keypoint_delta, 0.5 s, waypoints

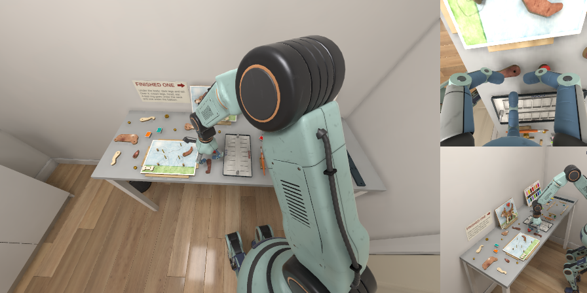R -56 619 378, 0 100 0, 64 0 77, 36, tips 0 -26 133, 23 13 132, -23 13 133. Base. Camera 665, 0 81 58, 100 0 0

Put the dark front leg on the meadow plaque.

R498541499501500500501500500t500500500i500500500m500500500
